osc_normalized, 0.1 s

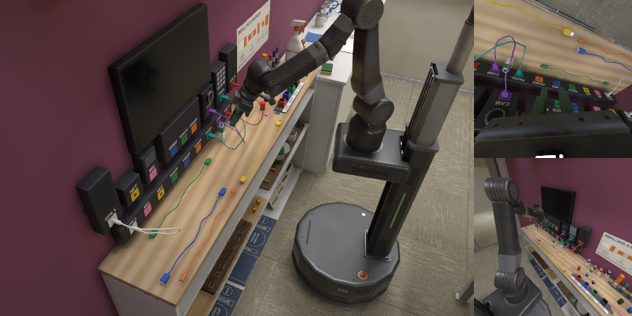R 567 236 252, 42 11 -90, -25 97 0, 21. Base. Camera 268 1353 1113, 18 -72 -67, -97 -25 0

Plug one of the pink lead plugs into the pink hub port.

[-0.003, -0.001, 0.002, 0.000, 0.000, 0.000, 0.61, -0.011, -0.066, -0.002]
